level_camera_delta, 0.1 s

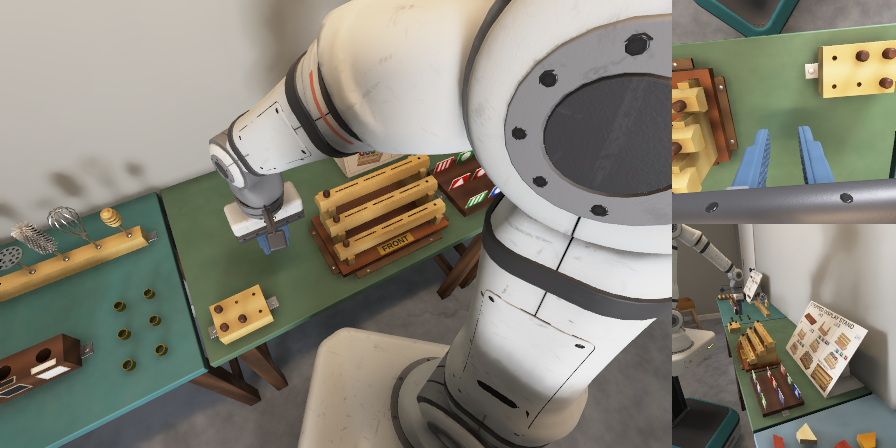R -110 511 297, 0 100 0, -89 1 -46, 26. Camera 673, 0 83 55, 100 0 0

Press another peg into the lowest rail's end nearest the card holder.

R467513453499500501500
